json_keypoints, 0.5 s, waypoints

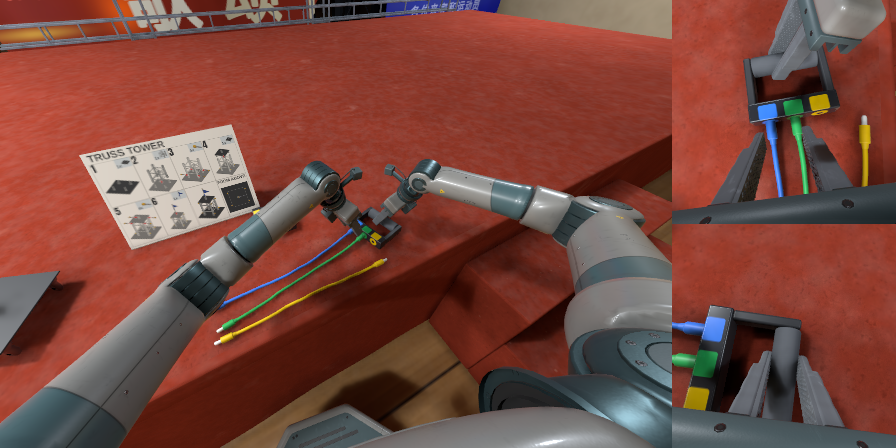R 676 -364 20, 38 19 -90, 44 -90 0, 33. L 625 -235 70, 18 -40 -90, -91 -41 0, 48. Base. Camera 132 -27 642, 66 -21 -72, -30 -95 0
{"right": {"points": [630.2, -386.2, 128.4, 664.5, -340.3, 19.8, 687.8, -387.7, 19.9]}, "left": {"points": [603.7, -187.5, 177.8, 594.1, -249.2, 69.9, 656.0, -221.7, 69.9]}, "base": [0.0, 0.0, 0.000]}

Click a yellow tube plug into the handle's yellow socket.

{"right": {"points": [630.5, -386.6, 128.2, 666.8, -345.0, 19.5, 685.7, -383.5, 19.5]}, "left": {"points": [499.7, -225.9, 183.3, 473.5, -287.1, 76.5, 547.7, -272.0, 76.5]}, "base": [0.0, -0.1, 0.000]}
